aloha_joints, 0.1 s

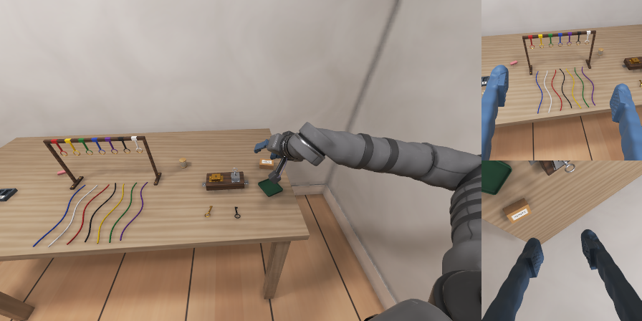R joints 71 70 -71 131 -165 83 -104, 579 -301 1048, 79 1 -61, 33 84 43, 48. L joints 4 63 64 114 -117 116 -56, 389 514 1295, 84 -39 -38, -47 -87 -15, 124. Camera 101 -30 1439, 73 -27 -62, -35 -94 0
[0.075, 1.105, 1.116, 1.997, -2.043, 2.027, -0.977, 1.00, 1.241, 1.216, -1.245, 2.288, -2.874, 1.445, -1.816, 0.39]

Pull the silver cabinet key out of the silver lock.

[0.076, 1.103, 1.117, 1.997, -2.042, 2.026, -0.978, 1.00, 1.490, 1.152, -1.548, 2.242, -2.871, 1.436, -1.769, 0.39]
